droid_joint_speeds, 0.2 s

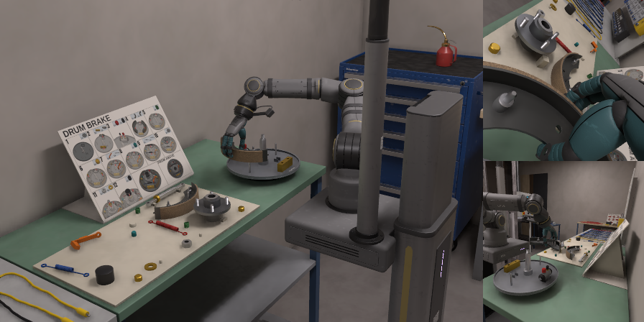R joints 71 70 94 99 -39 68 -59, 467 11 986, 1 1 -100, 16 99 2, 37, tips 13 14 104, 20 64 105, 5 64 105. Torso joints 547. Base. Camera -597 1422 1689, 55 -74 -38, -81 -58 -3

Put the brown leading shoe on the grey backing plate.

[-0.02, 0.23, -0.07, -0.42, -0.06, 0.58, -0.73, 0.72, 0.000, 0.000, 0.000, 0.000, 0.000, 0.000, 0.000, 0.000, 0.000, 0.000, 0.000, 0.000, 0.00]
